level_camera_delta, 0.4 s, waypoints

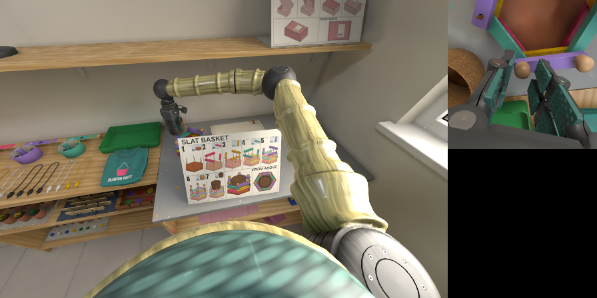R -268 536 647, 0 100 0, -23 0 -97, 28. Base. Head -20 47. Camera 656, 0 73 68, 100 0 0

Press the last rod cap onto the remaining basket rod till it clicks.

R509480502500500500503 B500500500
